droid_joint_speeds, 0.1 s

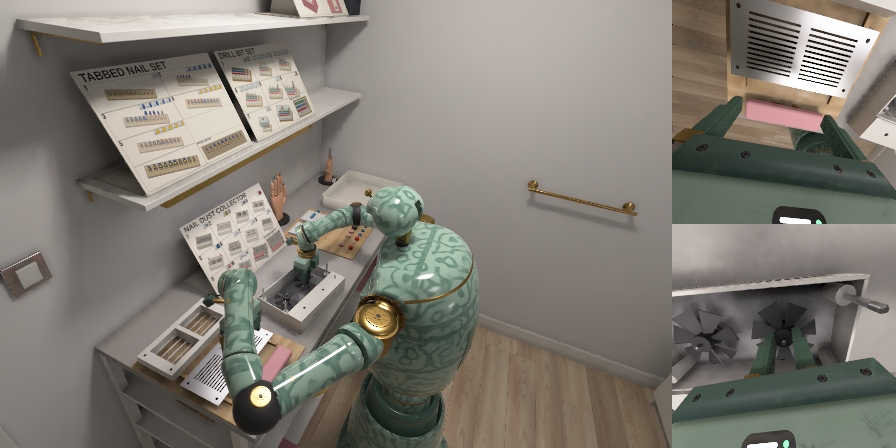R joints 86 28 -77 110 119 -123 123, 462 -86 46, 0 0 -100, -1 -100 0, 23. L joints 109 71 -83 122 140 -123 94, 434 324 154, 0 1 -100, -1 -100 -1, 110. Torso joints 220. Base. Camera -11 819 971, 32 -78 -55, -91 -42 7

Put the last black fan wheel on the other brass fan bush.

[0.00, 0.00, 0.00, 0.00, 0.00, 0.00, 0.00, 0.68, 0.00, 0.00, 0.00, 0.00, 0.00, 0.00, 0.00, 0.00, 0.000, 0.000, 0.000, 0.00]
